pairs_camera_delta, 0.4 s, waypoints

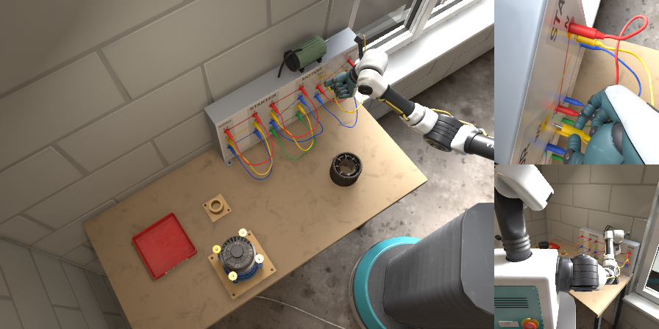R 270 -265 1405, -83 23 51, 53 5 84, 1, tips 19 35 106, 19 56 108, 7 45 63, -10 43 55, -22 42 50. Base. Camera 1418, -5 -39 -92

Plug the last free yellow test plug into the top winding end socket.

position x=-5 y=-7 z=+1 rotation rx=+0.6 ry=-0.6 rz=-0.5 grip=-1 thumb thumb_x=+0 thumb_y=+5 thumb_z=-2 index index_x=+1 index_y=-6 index_z=-3 middle middle_x=+0 middle_y=+0 middle_z=+1 ring ring_x=+0 ring_y=+0 ring_z=+0 little little_x=+1 little_y=+0 little_z=+0 | base forward=+0 left=+0 turn_left=+0.0
